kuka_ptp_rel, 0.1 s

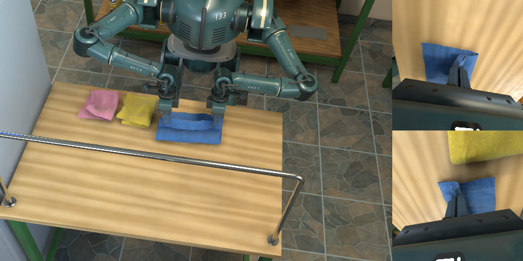R joints 96 34 -105 119 79 -77 -3, 400 -96 860, 17 1 -99, -99 0 -17, 2. L joints 72 35 -80 122 68 -97 -7, 383 94 861, 16 0 -99, 99 -1 16, 2. Torso joints 333. Base. Camera 1479 34 2210, -61 -1 -79, -10 99 7

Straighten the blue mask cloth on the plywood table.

R: PTP_REL {A1 -0.18, A2 -0.26, A3 -1.28, A4 1.11, A5 -1.31, A6 0.55, A7 1.66}
R: GRIP(0.0)
L: PTP_REL {A1 -0.90, A2 0.22, A3 -0.83, A4 1.14, A5 -1.35, A6 0.36, A7 1.01}
L: GRIP(0.0)
SET_torso({t1 2.3})
